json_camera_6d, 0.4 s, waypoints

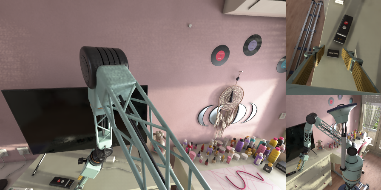R -410 567 652, -57 80 21, -13 -34 93, 66. Base. Camera 978, 0 -94 -34
{"arm": {"position": [-0.410, 0.567, 0.652], "rotation": [-0.814, -0.499, -0.296, -0.131, -0.338, 0.932], "gripper": 0.066}, "base": [0.000, 0.000, 0.000]}

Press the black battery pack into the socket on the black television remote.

{"arm": {"position": [-0.410, 0.572, 0.655], "rotation": [-0.812, -0.504, -0.296, -0.130, -0.337, 0.932], "gripper": 0.025}, "base": [0.000, 0.000, 0.000]}
